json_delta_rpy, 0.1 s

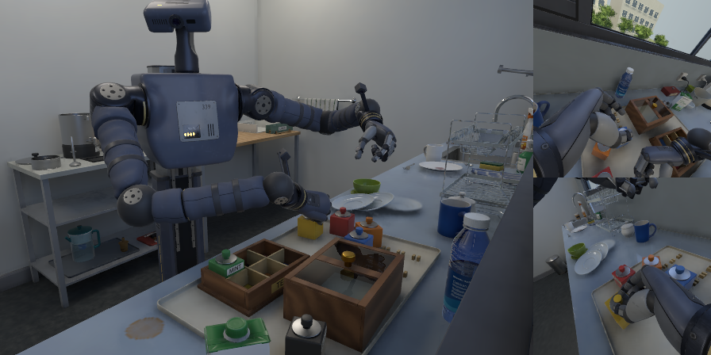R 400 205 83, -65 39 -65, 52 86 0, 5, tips 15 31 124, 16 59 125, 6 44 72, -10 40 63, -21 39 57. L 500 302 245, 17 -80 -58, -98 -21 0, 18, tips 15 -24 125, 15 -70 126, 6 -43 74, -10 -40 66, -21 -39 60. Base. Camera 1123 -412 431, -81 53 -26, 54 84 0

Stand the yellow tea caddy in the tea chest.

{"right": {"position": {"x": 1.7, "y": -4.3, "z": 16.2}, "rotation": {"roll": 0.0, "pitch": 0.0, "yaw": -3.0}, "grip": 0.00, "middle": {"middle_x": 0.0, "middle_y": 0.0, "middle_z": -1.2}, "ring": {"ring_x": 0.0, "ring_y": 0.0, "ring_z": -2.3}, "little": {"little_x": 0.4, "little_y": 0.0, "little_z": -1.2}}}
